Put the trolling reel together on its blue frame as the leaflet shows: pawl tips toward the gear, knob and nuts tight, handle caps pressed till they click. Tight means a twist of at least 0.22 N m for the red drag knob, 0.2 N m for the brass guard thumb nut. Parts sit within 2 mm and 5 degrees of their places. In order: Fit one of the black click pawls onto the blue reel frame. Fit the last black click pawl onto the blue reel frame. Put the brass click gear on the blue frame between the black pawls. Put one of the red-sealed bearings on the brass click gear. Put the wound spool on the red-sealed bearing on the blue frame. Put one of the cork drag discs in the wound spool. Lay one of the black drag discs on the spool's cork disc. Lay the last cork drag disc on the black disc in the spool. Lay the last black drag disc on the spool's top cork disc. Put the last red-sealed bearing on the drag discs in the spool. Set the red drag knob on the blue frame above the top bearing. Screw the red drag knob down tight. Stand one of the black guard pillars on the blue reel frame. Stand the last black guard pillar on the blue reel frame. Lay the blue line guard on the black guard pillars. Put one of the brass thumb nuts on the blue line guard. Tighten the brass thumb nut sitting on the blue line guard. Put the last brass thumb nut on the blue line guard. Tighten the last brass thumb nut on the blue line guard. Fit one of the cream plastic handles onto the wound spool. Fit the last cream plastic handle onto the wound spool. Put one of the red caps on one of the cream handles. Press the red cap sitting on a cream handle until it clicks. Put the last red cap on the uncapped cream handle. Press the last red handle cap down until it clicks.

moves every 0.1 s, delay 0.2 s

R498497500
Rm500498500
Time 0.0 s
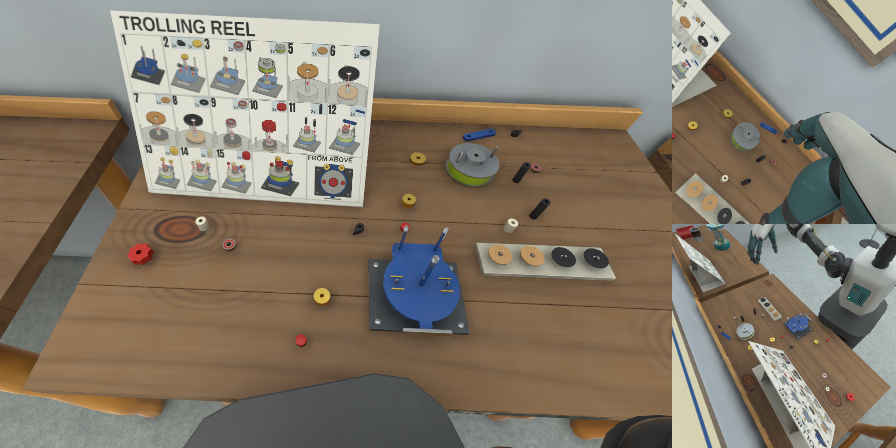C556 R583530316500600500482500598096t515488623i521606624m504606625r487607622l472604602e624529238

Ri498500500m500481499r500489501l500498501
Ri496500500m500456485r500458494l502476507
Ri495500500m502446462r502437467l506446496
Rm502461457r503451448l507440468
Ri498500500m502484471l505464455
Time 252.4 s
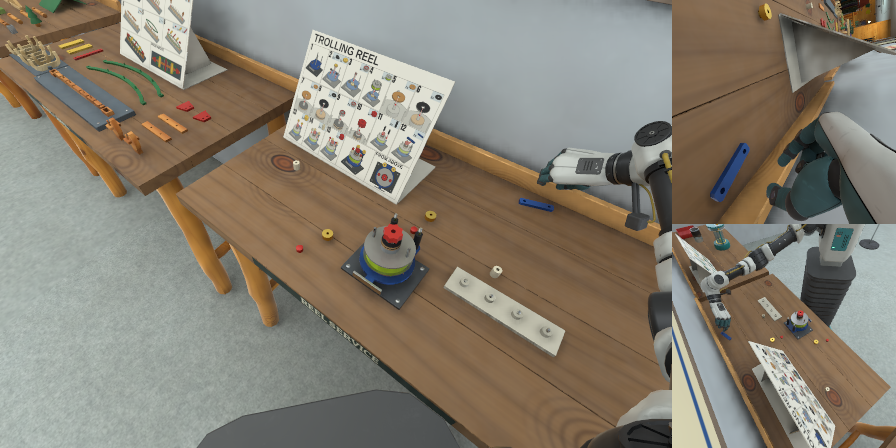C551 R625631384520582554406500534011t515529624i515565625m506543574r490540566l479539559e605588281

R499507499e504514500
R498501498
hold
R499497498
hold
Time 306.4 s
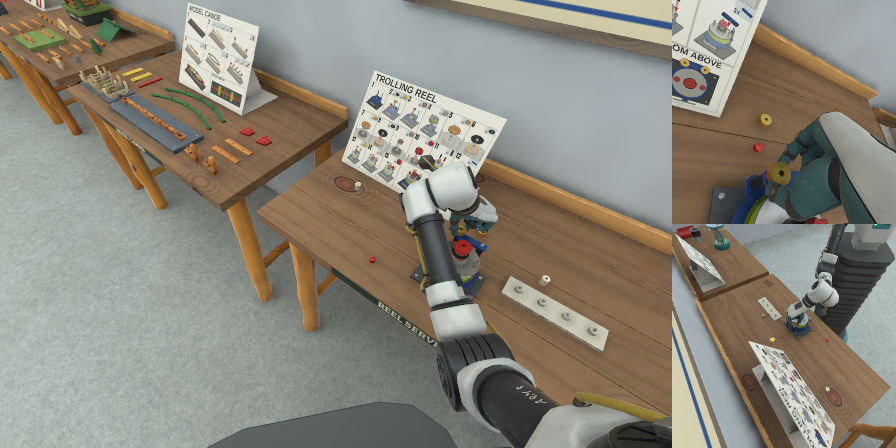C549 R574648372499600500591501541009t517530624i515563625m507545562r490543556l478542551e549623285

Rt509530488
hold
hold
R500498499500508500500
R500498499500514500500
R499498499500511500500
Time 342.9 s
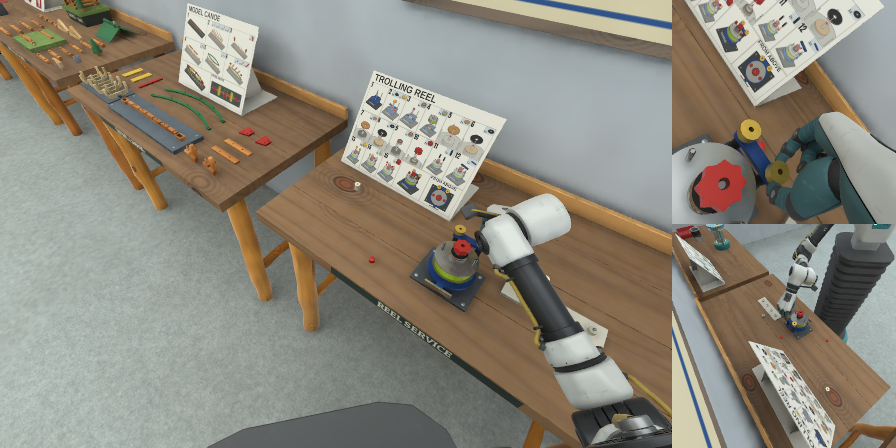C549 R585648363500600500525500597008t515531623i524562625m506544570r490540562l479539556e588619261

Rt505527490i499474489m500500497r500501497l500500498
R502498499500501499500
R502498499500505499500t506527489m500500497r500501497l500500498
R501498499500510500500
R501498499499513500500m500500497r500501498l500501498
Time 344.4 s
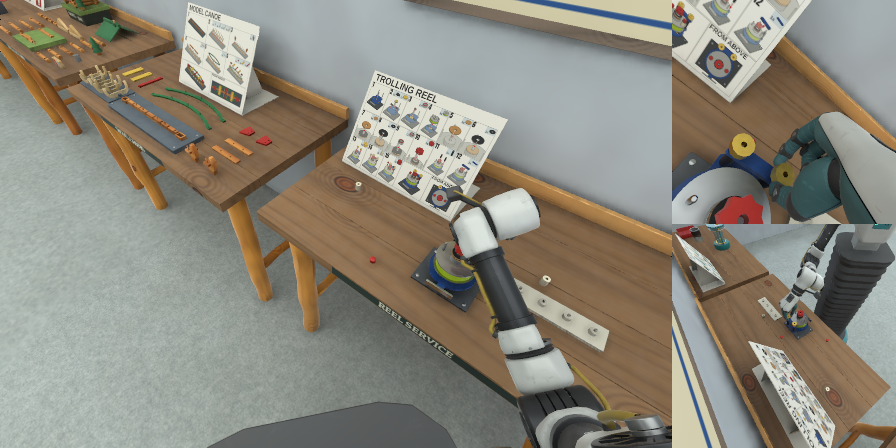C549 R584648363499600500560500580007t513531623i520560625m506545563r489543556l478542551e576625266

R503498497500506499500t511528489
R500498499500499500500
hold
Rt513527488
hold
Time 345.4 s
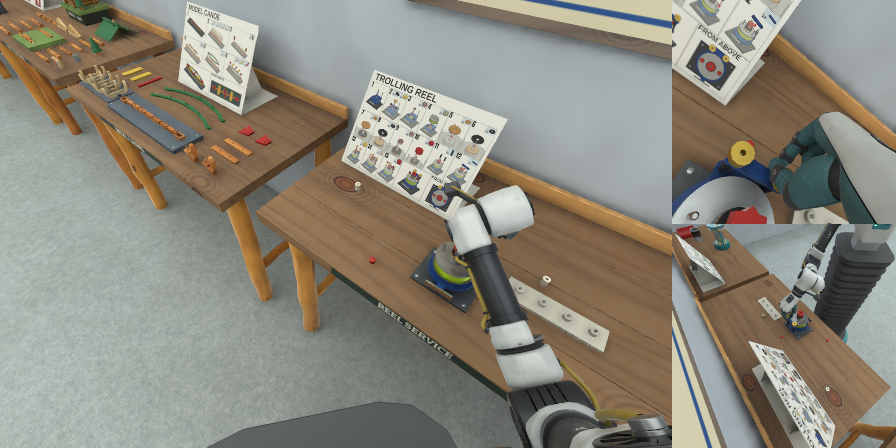C550 R583648364499600501567500574000t526551616i517555623m506545563r489543556l478542551e572625267

R501498492t493498501i502487495
Rt493493503i501491497m500500499r500501500
Rt492489504i500494498
R501496494499501499500t492489504i501495498m500500501r500500501l500500501
R501490495t491487505i499498499m500499505r500498503l501499503
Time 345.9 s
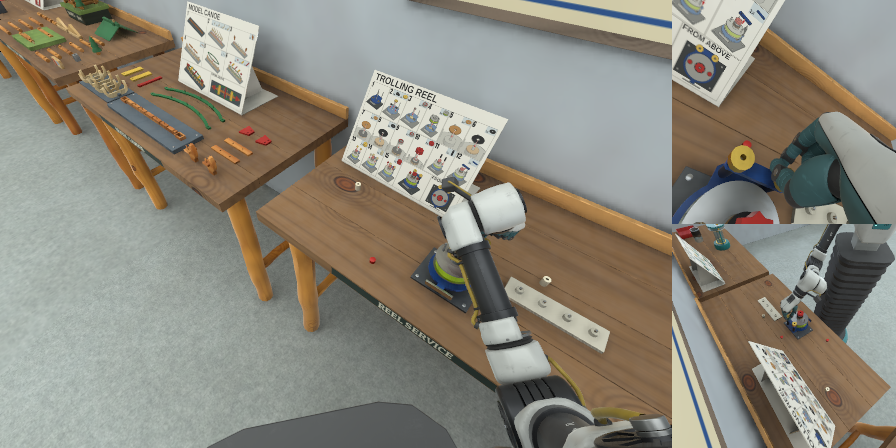C550 R583648364499600501572500570000t524551618i517557624m506545562r490543556l478542551e569626269

R501485496t492487506i499501501m500499509r501497506l501498507
R502484497t494491503i499501500m500499510r500498509l501498508
R501489498t496500500i500496499m500500506r500499506l500499505
Rt498497501i499501500r500500502
R499498501m500500501r500500501
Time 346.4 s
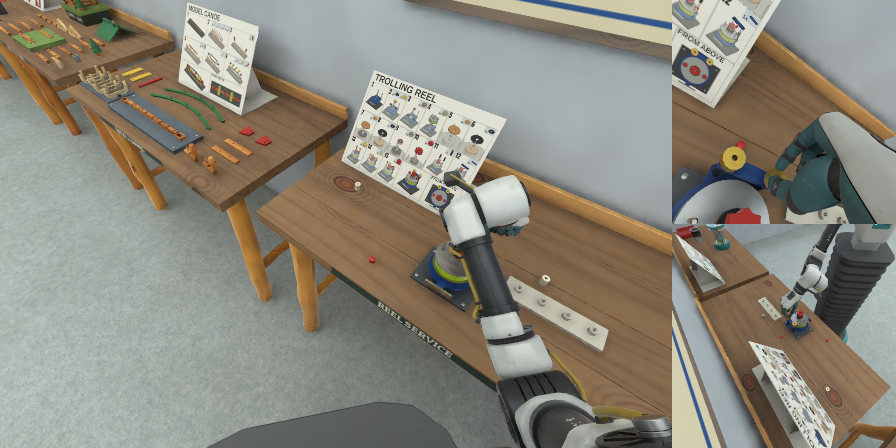C549 R584643364500600500572500569000t516536623i516558625m506543573r490540565l479539559e569625272

Rm500500501
Rt500499500
hold
hold
R499497499
R498497499
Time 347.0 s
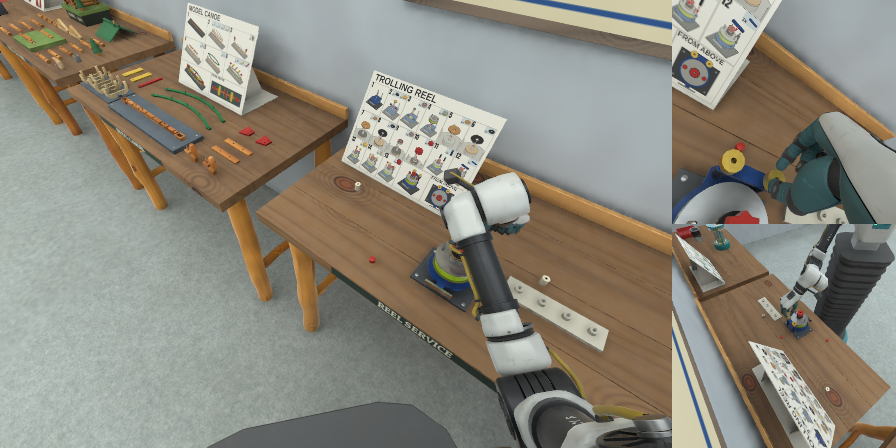C549 R584643364500600500572500569003t515534624i516560625m506543574r490540566l478539559e569625272

hold
hold
hold
Rt500488500i499512500
hold
hold
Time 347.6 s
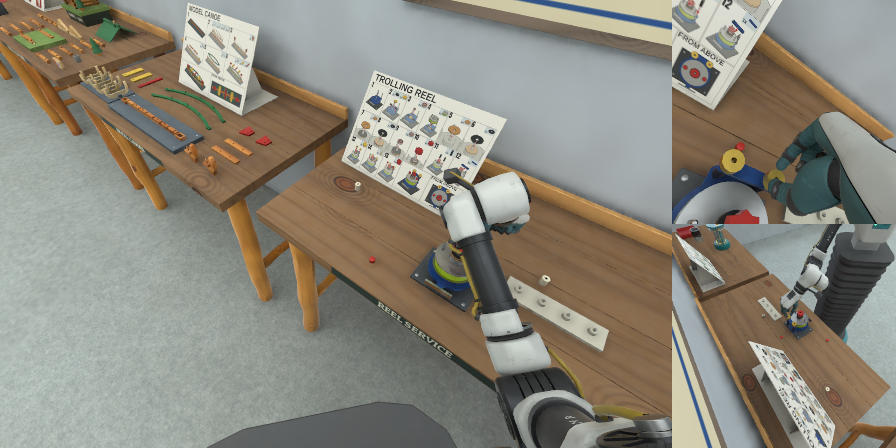C549 R584642364500600500572500569004t515533624i516560625m506543574r490540566l478539559e569625273

hold
Ri500501500
hold
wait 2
R503499496501500500500
R505501494501499501500
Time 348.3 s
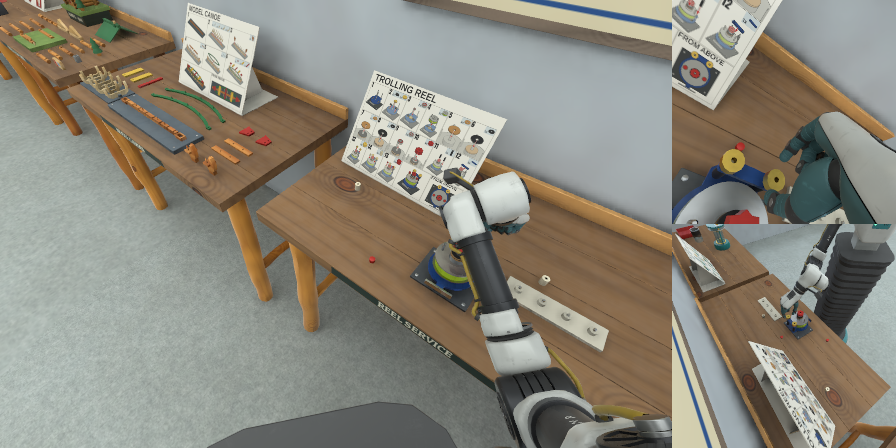C549 R584642364500600500572500569021t515522624i515572625m506544574r490540566l478539559e569625273

R504504495
R501507497
R499508499
R499509499
R499507499
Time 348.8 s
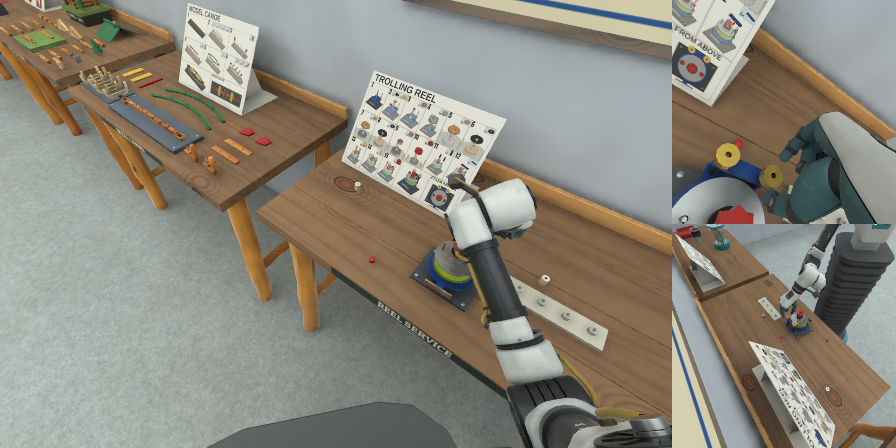C549 R585645363499600501572500570021t515522624i515572625m506544574r490540566l478539559e572625270

R499504500
hold
hold
R499498499
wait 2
Rt500504500i500497500
Rt501511498i501490498m500500498r500501498l501500499
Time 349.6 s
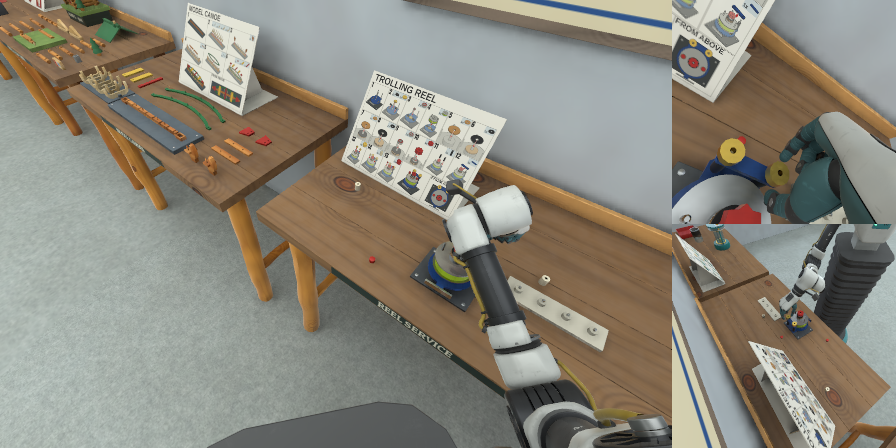C549 R585648363499600501572500570021t515522624i515572625m506544574r490540566l478539559e571626268

Rt501505499i501496499m500500499r500501500l501500500
Rt500498501i500502501m500500501r500500501
R499498500500492499500t500495501i499505501m500500501l500500501
R499498500500477499500i499503501
R499498499500466499500t500499500
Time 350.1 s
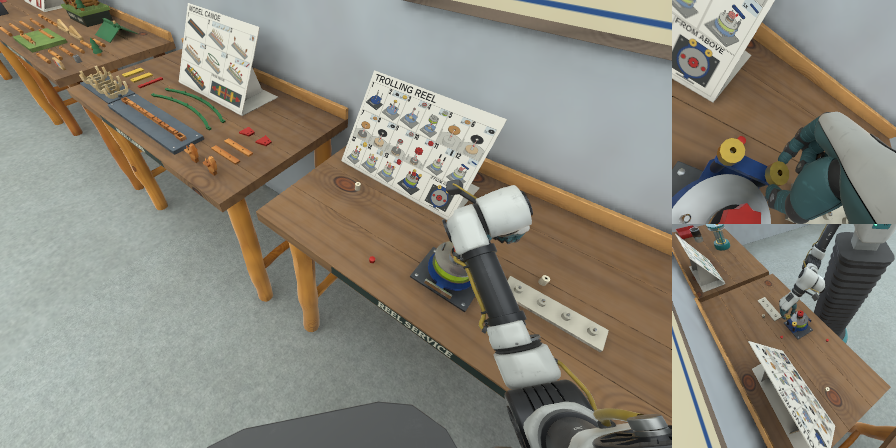C549 R585648363499600501569500572017t515525624i515569625m506543574r490540566l479539559e572625268

R499499498500462499500
R499498499500469500500
R498498499500483500500
R498498500
hold
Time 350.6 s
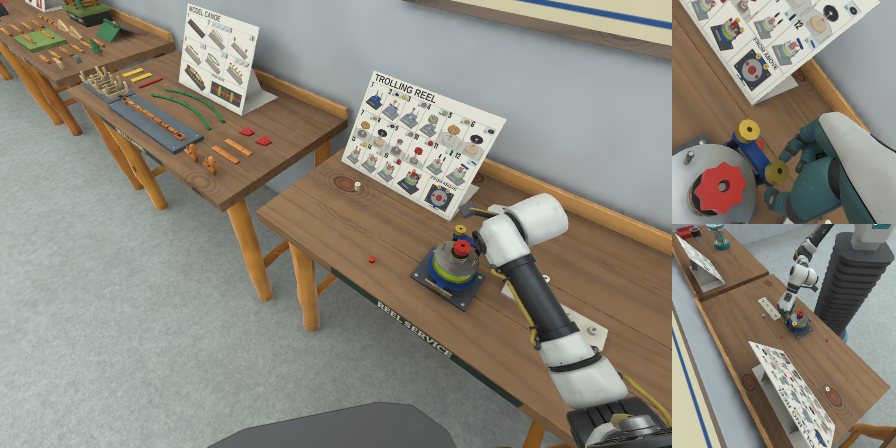C549 R585648363500600500526500597018t515524624i515570626m506543574r490540566l479539560e587619262

hold
hold
hold
hold
R500499500
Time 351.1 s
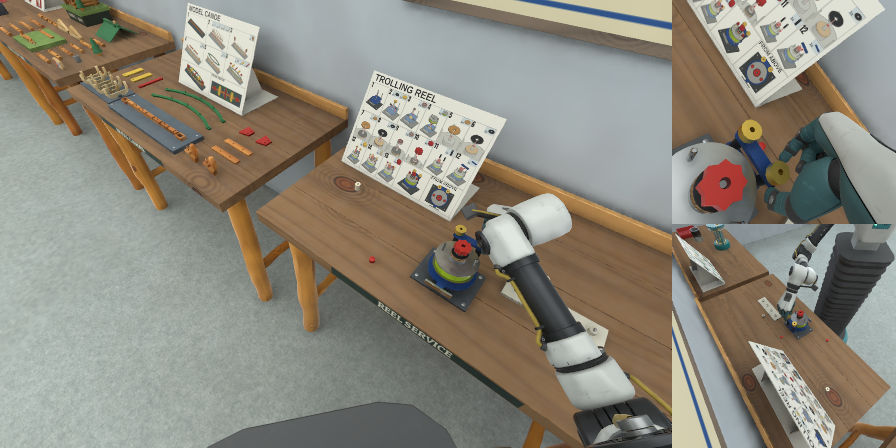C549 R585648363500600500524500597018t515524624i515570626m506543574r490540566l479539560e589618261

hold
R499499500
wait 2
Rt500505500i500494500
R498498500
Rt500505500i500493500
Rt500505500i501494500
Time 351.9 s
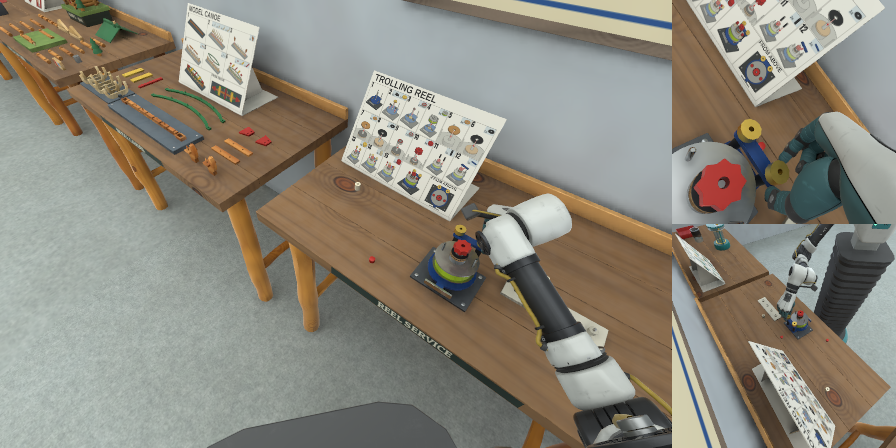C549 R585648363500600500524500597013t515527624i515566626m506543574r490540566l479539560e589619261

Rt500505499i501493498
R498499499500501500500t501515495i502484494m500500497r500500497l500500498
R498499499500505500500t503523491i504476490l501500497
R498498499500510500500t503524491i505475490m500500497r500500497
R498498499500512500500t504527490i505472488m500500497r500500497l501501497
R497498500500513501500i503471487m500500497r500500497
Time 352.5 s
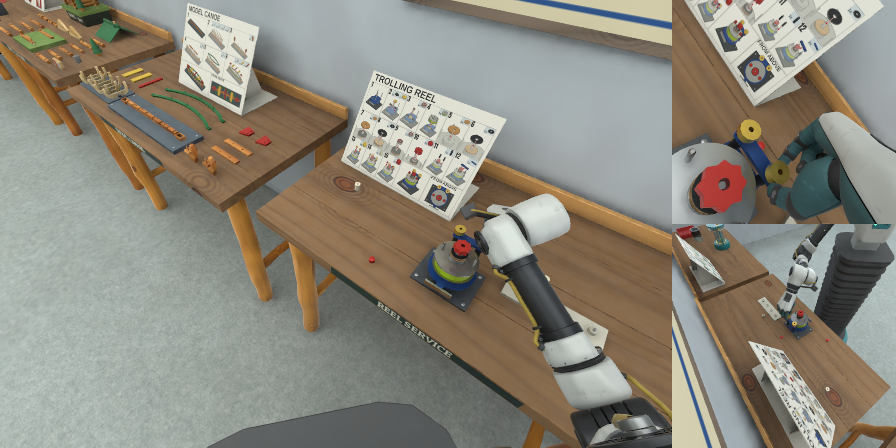C549 R585648363500600500527500596009t514530624i515563625m506544572r490540564l479539558e588619261

R496498500500513501500t506526490m500500497r500500497l500500498
R497498500500513500500m500500497r500500497l500500498
R498498500500513500500
R497498500500514500500t511526490i505473488m500500497r500501498l500501498
R497498499500514500500
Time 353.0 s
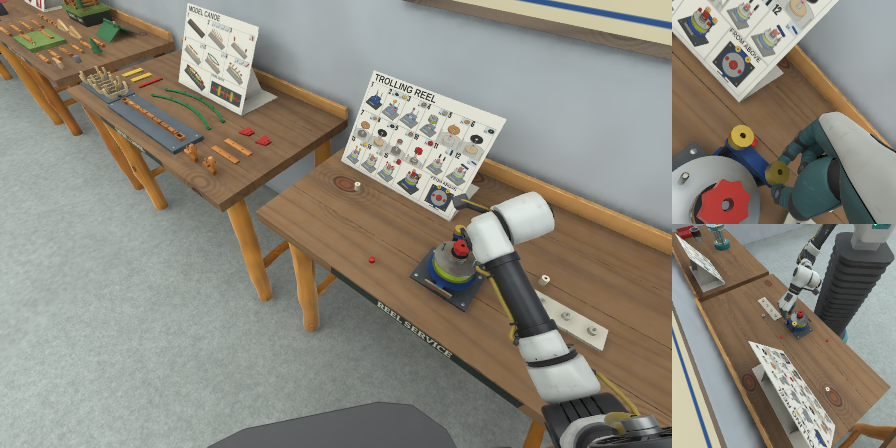C549 R585648363500600500548500588007t510531623i516562625m506544567r490540560l479540554e580623264

R497498499500513500500t513526490i505475489m500501497r500501498l500501498
R497498500500510500500
R497498500500507500500t514524491r499501499l500501499
R497498500500505500500t515525491i504476490
R497498500500505500500
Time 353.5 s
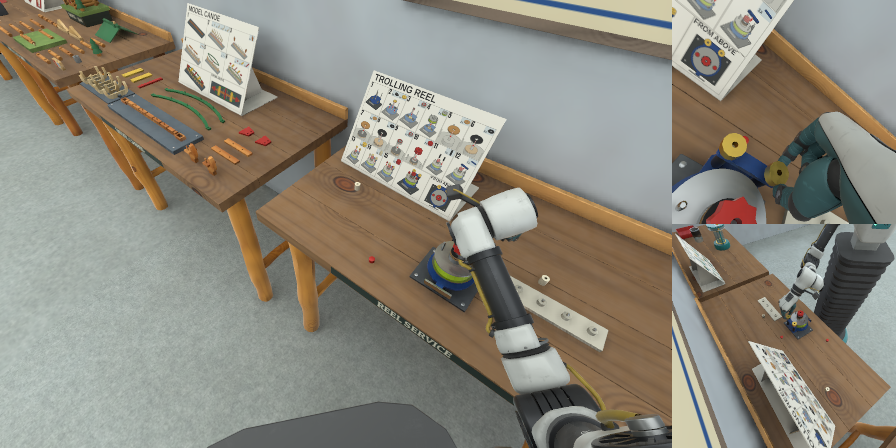C549 R585648363500600500565500576007t508532623i515562625m507545563r490541557l478541551e573625267

R497498500500505500500t516524491r500502499
R495498502500506500500t515525490i499473487
R495498503500508501500t514525489i498471486
R495498502500511501500
R496498501501513500500t518526489i503475489
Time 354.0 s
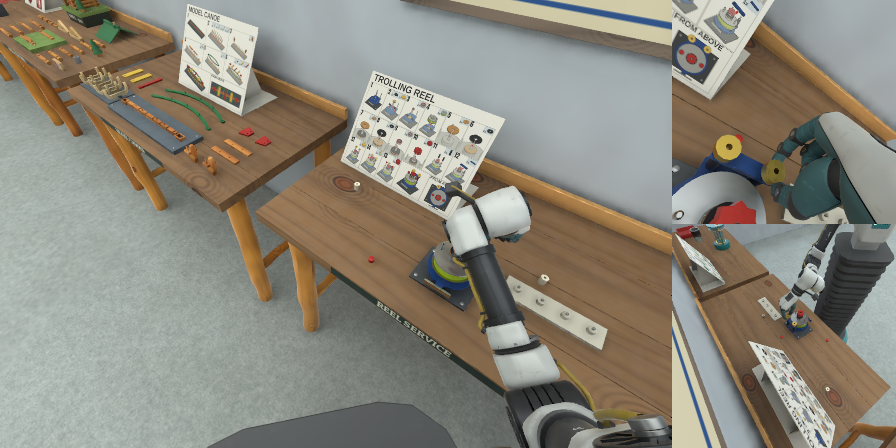C549 R585648363501600500572500569006t510532623i519562625m507545563r490543556l478542551e569626270

R498498501500498500500t507524491
hold
Rt505523491i505475489
hold
Rt508519493i505475489
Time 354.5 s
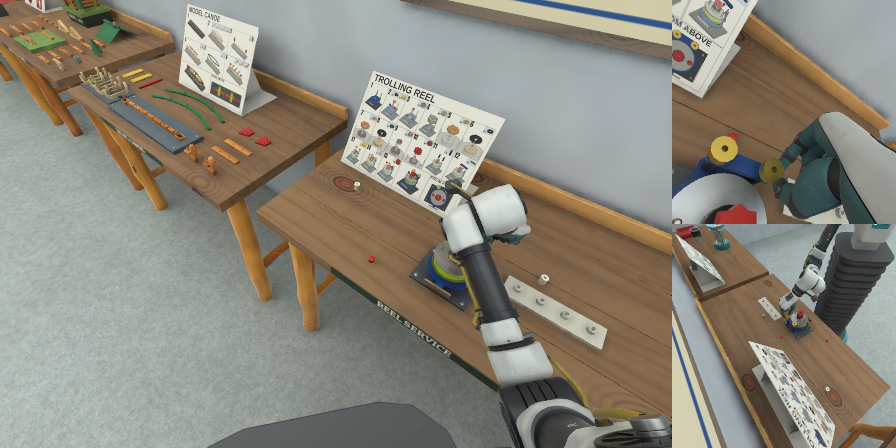C549 R586648362501600499575500566000t510538622i516558624m507545563r490543556l478542551e569626270

Rt507514495i504481492
R495492503t502505499i501494498
R495486503501499501500t500500499i498500499
R494483503t499495501
R495485501
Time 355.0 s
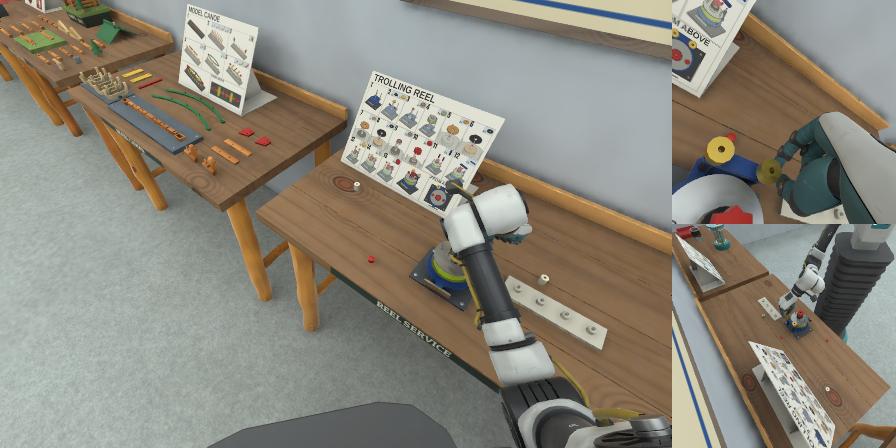C549 R586647362501600499576500565000t509543620i519558625m507545563r490543556l478542551e569626271

R499491500t501497501m500500502r500499501l500499501
Rt503496502i499502501r500499502l500500503
Rt504495503i499503502m500499507r500498506l500499504
Rt504496502i499503501m500499504r500499504l501497504
Rt503497501m500498505r500499507l501498505
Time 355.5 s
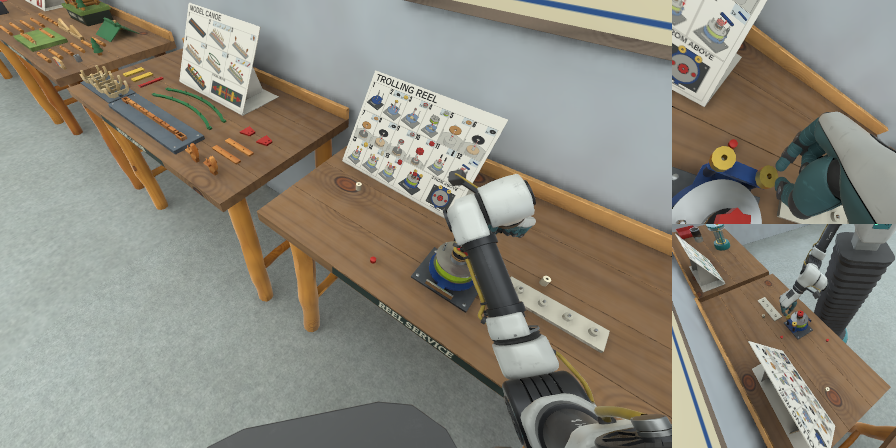C549 R587643362500600500575500566001t511536622i516559624m507544565r490542557l478542553e572625271

R498498499m500499504r500499505
Rr500499503
R497498499m500500502r500500501l500500501
Rm500501502r500500501
R498497499
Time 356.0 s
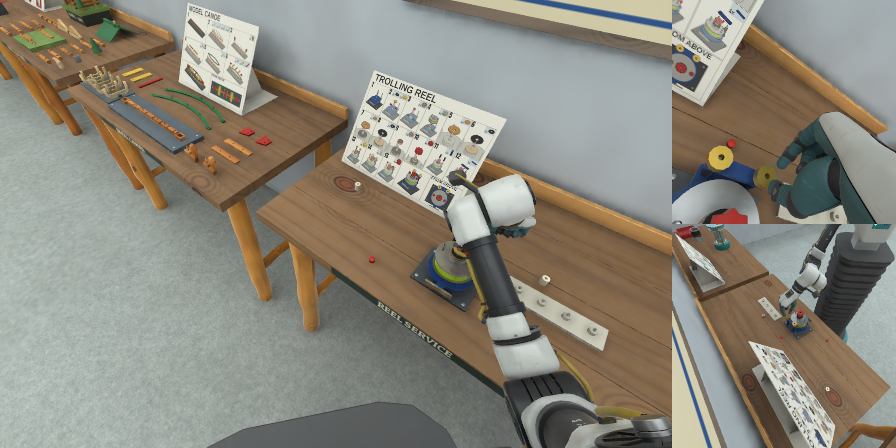C549 R586643362500600500575500566005t514532624i515561625m507542572r490540565l479539559e571625271

R499498499
hold
hold
Rt501490500i500510500
hold
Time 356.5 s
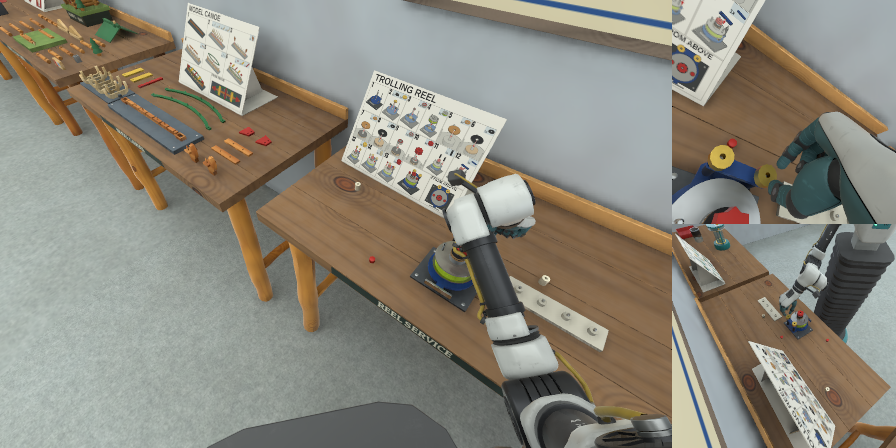C549 R586643362500600500575500566005t514532624i515561625m507543574r490540566l478539559e571625271

hold
hold
hold
hold
hold
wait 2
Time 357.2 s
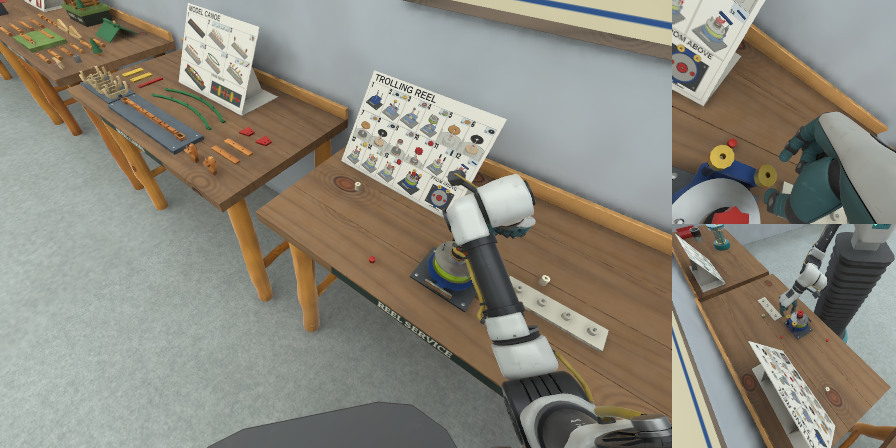C549 R586643362500600499575500566020t515522624i515571625m507543574r490540566l478539559e571625271

hold
R500498499
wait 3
R497499502
R494501503499501499500
R495504503
R497506501
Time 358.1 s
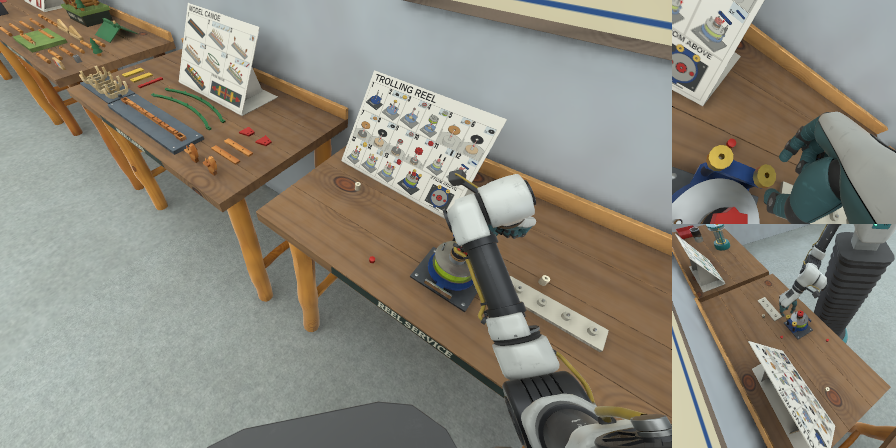C549 R586643363501600499575500566020t515522624i515571625m507543574r490540566l478539559e569625272

R499508499
R499509499
R499507499
R499504499
hold
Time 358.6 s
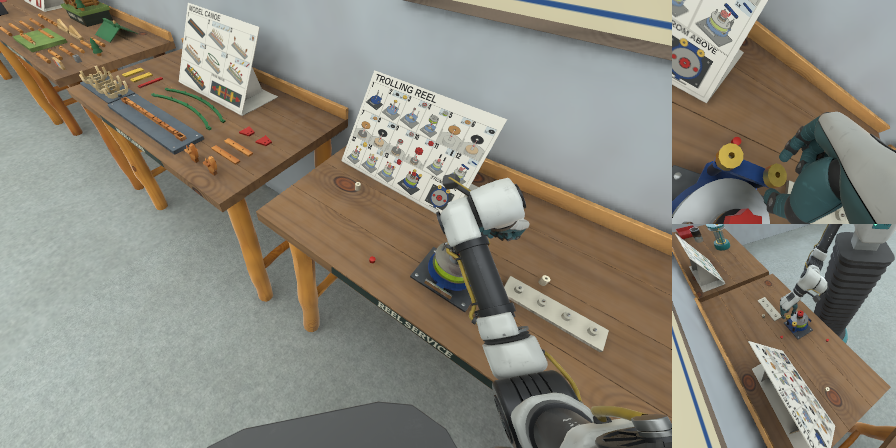C549 R585647363501600498576500565020t515522624i515571625m507543574r490540566l478539559e568626271

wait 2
Rt500502500i500498500
Rt501512498i501489498m500500498r500500498l501500499
Rt500504500i500496500m499500500r500500499l501500500
Rt500513497i501488497m500500498r500500498l500500499
R499498500501491500500t499495501i499505501m500500502r500500501l500500501
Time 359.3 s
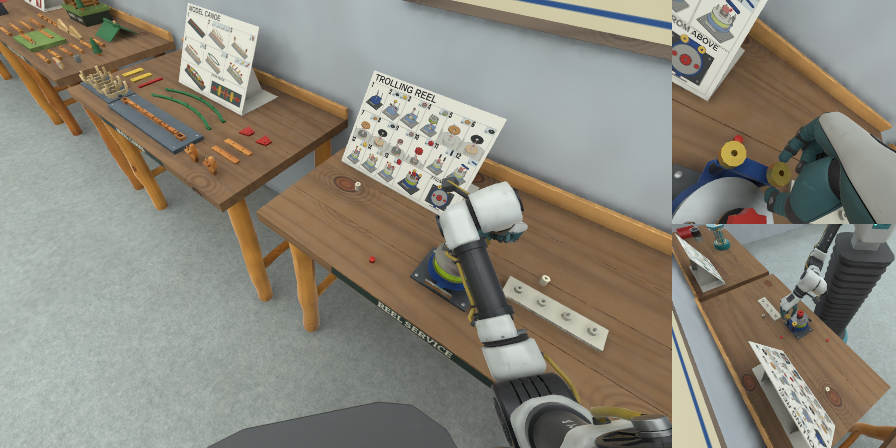C549 R585648363501600499576500565012t516528623i516565624m507543573r490540565l479539559e568626271

R500498500501475501500t499494501i499507501
R500498499501462501500t500493501i499507501
R500498498501457501500t500497501i500502501
R499497498501466501500t501500500i500499500
R498497499501482501500t500502500
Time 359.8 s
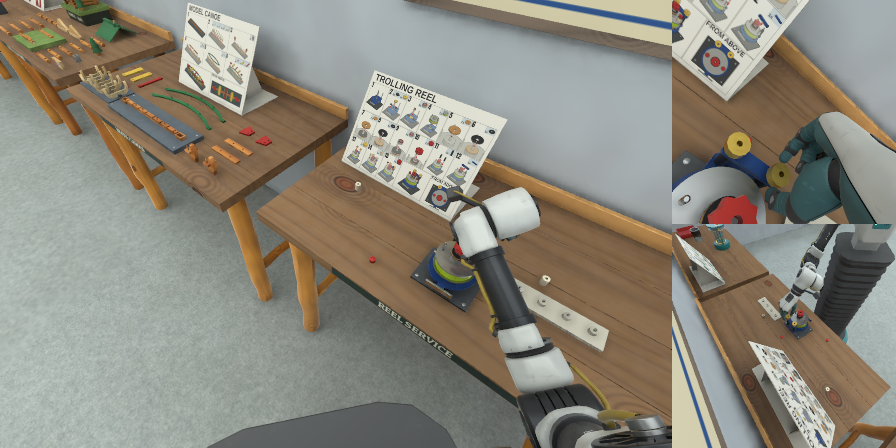C549 R585648363501600499553500585019t515523624i515571625m507543574r490540566l479539559e578624265

hold
Rt500501500
R498498500500500500500
Rt500505500i500495500
R500499500
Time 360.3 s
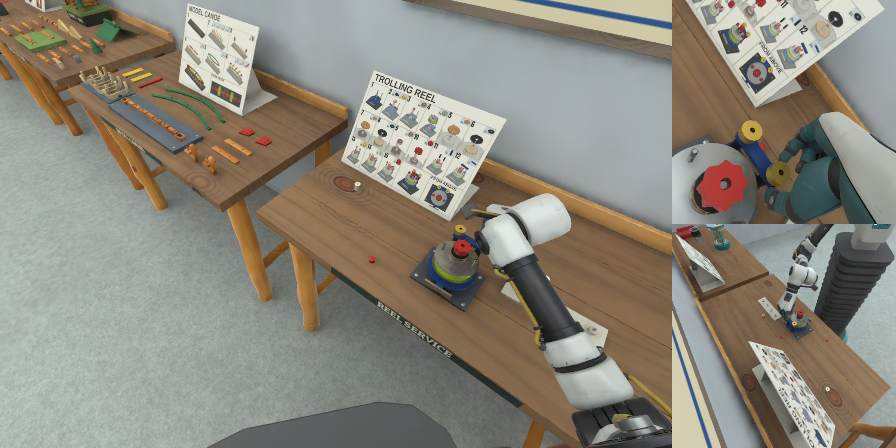C549 R585648363500600501525500597018t515524624i515570625m507543574r490540566l479539559e589619261

Rt500505500i500495500
Rt500502500i500499500
Rt500510497i501490497m500500499r500500499l500500499
Rt502521493i503479493m500500497r500500497l500500497
Rt503529488i505472488l501500497
Rm500500497r500500497
Rt504528489i505472488m500500497r500500497l501501498
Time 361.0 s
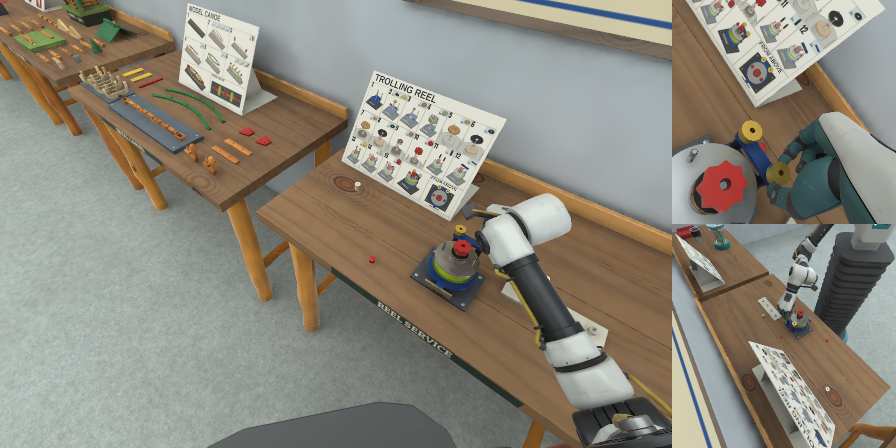C549 R585648363500600500525500597009t515530624i515564625m507543572r490540563l479539557e589619261

Rm500500497l501501498
Rm500500497r500500497l500500498
R498498500500505500500m500500497l500500498
R498498500500510500500m500500497r500501497l500500498
R498498500500513500500
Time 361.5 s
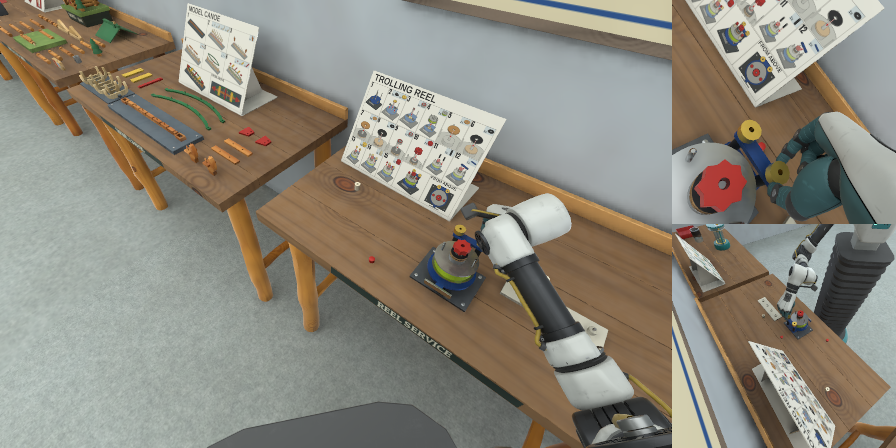C549 R585648363500600500527500596008t514530624i518564625m507543567r490540559l479540554e588619261

R498498500500513500500t506528489m500500497l500501498
R498498500500513500500m500501498r499501498
R498498500500513500500
R498498500500513500500
R498498501500513500500t510528489m500501499r500502499l500501500
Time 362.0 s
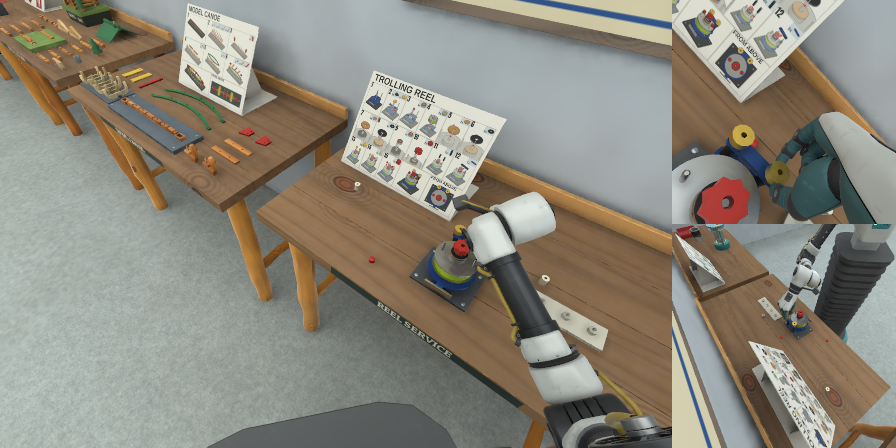C549 R585648363500600501548500588008t512531624i518563625m507544564r490542556l478541551e580623264

R498498501500514500500
R498498500500513500500
R498498501500510500500t513528489i502474489
R498498501499507500500
R498498501500505500500
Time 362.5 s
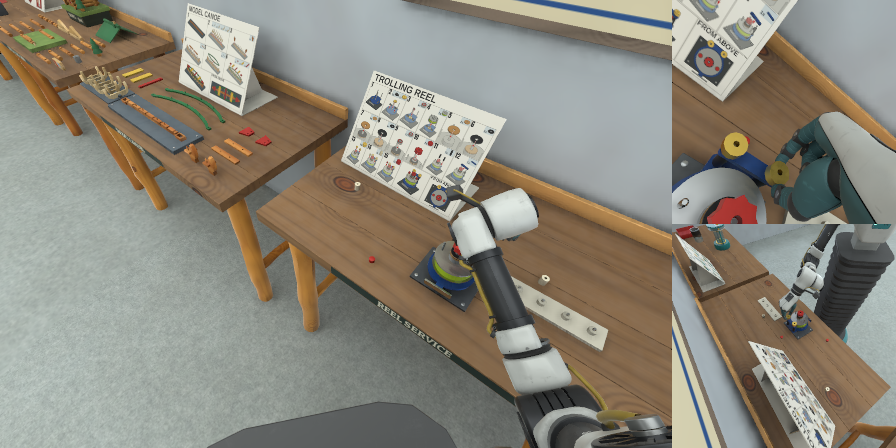C549 R585648363500600500565500576008t510531624i517562625m507545563r490543556l478542551e573625267

R498498500500505500500t514529488i504476490
R498498500500505500500
R498498501500505500500
R498498501500505500500
R498498500500505500500
